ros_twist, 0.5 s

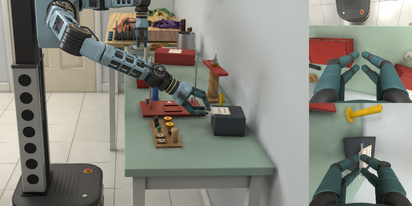R 623 -524 84, 85 -10 -52, 52 -6 85, 0, tips 18 -7 131, 19 7 132, -19 7 131, -19 -7 131. L 428 224 148, 0 -17 -99, 0 99 -17, 4, tips 19 10 131, 19 -10 131, -19 -10 131, -19 10 131. Base. Camera 306 -1965 644, 8 93 -35, 100 -8 2

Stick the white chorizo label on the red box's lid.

right_twist: {linear: {x: -0.042, y: 0.004, z: 0.110}, angular: {x: 0.03, y: 0.34, z: 0.00}}
right_gripper: {position: 0.000}
right_thumb: {thumb_x: 0.000, thumb_y: 0.003, thumb_z: -0.001}
right_index: {index_x: 0.000, index_y: 0.000, index_z: 0.000}
right_middle: {middle_x: 0.000, middle_y: 0.000, middle_z: 0.000}
right_ring: {ring_x: 0.000, ring_y: 0.001, ring_z: -0.003}
left_twist: {linear: {x: -0.002, y: 0.000, z: 0.001}, angular: {x: 0.00, y: 0.00, z: 0.00}}
left_gripper: {position: 0.004}
left_thumb: {thumb_x: 0.000, thumb_y: 0.000, thumb_z: 0.000}
left_index: {index_x: 0.000, index_y: 0.000, index_z: 0.000}
left_middle: {middle_x: 0.000, middle_y: 0.000, middle_z: 0.000}
left_ring: {ring_x: 0.000, ring_y: 0.000, ring_z: 0.000}
cmd_vel: {linear: {x: 0.000, y: 0.000}, angular: {z: 0.000}}
